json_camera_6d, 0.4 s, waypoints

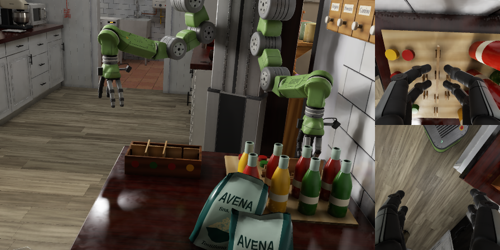R -317 -107 1569, -6 94 33, 53 31 -79, 126, tips 18 -74 147, 18 74 147, -18 74 147, -18 -74 147. L 406 110 1297, -5 94 33, -4 33 -94, 24, tips 19 20 146, 18 -20 146, -18 -20 147, -18 20 146. Base. Camera 604, 6 -94 -33
{"right": {"position": [-0.317, -0.107, 1.569], "rotation": [0.846, -0.130, 0.517, 0.530, 0.311, -0.789], "gripper": 0.126, "thumb": [0.018, -0.074, 0.147], "index": [0.018, 0.074, 0.147], "middle": [-0.018, 0.074, 0.147], "ring": [-0.018, -0.074, 0.147]}, "left": {"position": [0.406, 0.110, 1.297], "rotation": [0.998, 0.063, -0.018, -0.038, 0.328, -0.944], "gripper": 0.024, "thumb": [0.019, 0.020, 0.146], "index": [0.018, -0.020, 0.146], "middle": [-0.018, -0.020, 0.147], "ring": [-0.018, 0.020, 0.146]}, "base": [0.000, 0.000, 0.000]}

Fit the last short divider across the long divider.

{"right": {"position": [-0.317, -0.107, 1.569], "rotation": [0.846, -0.131, 0.517, 0.530, 0.311, -0.789], "gripper": 0.126, "thumb": [0.018, -0.074, 0.147], "index": [0.018, 0.074, 0.147], "middle": [-0.018, 0.074, 0.147], "ring": [-0.018, -0.074, 0.147]}, "left": {"position": [0.405, 0.127, 1.303], "rotation": [0.998, 0.063, -0.018, -0.037, 0.327, -0.944], "gripper": 0.010, "thumb": [0.019, 0.012, 0.146], "index": [0.018, -0.013, 0.146], "middle": [-0.018, -0.012, 0.147], "ring": [-0.018, 0.012, 0.146]}, "base": [0.000, 0.000, 0.000]}
